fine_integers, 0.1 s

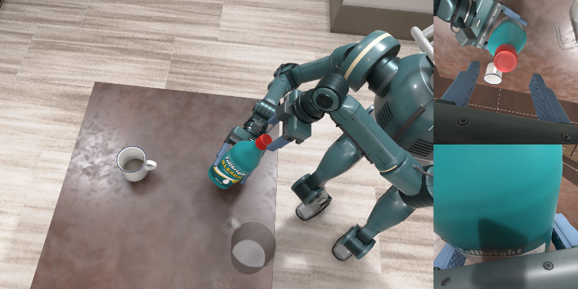R 547 -235 123, 91 34 -24, 41 -83 39, 83. L 468 -182 326, 30 -30 -90, 71 71 0, 64. Camera 911 112 1197, -32 -36 -88, -78 62 3
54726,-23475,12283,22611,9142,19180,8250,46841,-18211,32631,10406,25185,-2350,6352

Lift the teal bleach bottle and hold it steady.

54692,-23543,12442,22589,9121,19188,7392,46788,-18176,32662,10405,25179,-2353,6352
